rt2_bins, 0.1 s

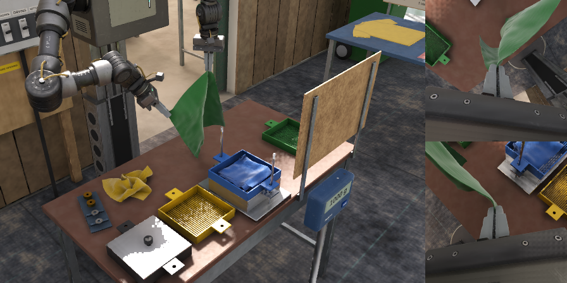R 420 -105 242, 37 49 -79, 82 -58 2, 2. L 425 107 356, 0 0 -100, -82 -57 0, 2. Base. Camera 1505 -1011 1049, -57 61 -55, 72 69 1

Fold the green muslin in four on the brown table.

0 124 128 132 120 131 137 255 124 132 125 128 128 119 255 128 128 128
